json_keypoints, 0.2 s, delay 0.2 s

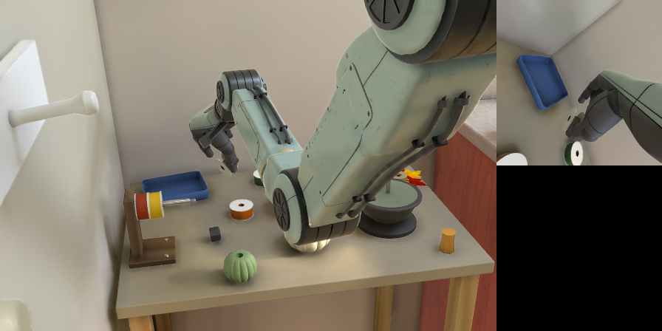R 807 -197 78, 17 -31 -93, 98 15 13, 38, tips 20 17 149, 20 95 150, 7 52 90, -13 48 80. Camera -188 354 613, 76 -48 -44, -55 -83 -5
{"arm": {"points": [786.0, -160.0, 190.3, 778.6, -201.7, 74.4, 835.2, -193.0, 82.1], "thumb": [19.5, 16.7, 149.2], "index": [19.8, 94.9, 150.1], "middle": [7.4, 52.3, 89.8], "ring": [-13.4, 48.2, 79.7]}}

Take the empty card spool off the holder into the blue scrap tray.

{"arm": {"points": [787.1, -165.2, 168.9, 760.3, -230.3, 67.5, 818.3, -230.9, 69.2], "thumb": [19.6, 16.5, 149.2], "index": [19.8, 95.1, 150.1], "middle": [7.4, 52.4, 89.8], "ring": [-13.4, 48.2, 79.9]}}
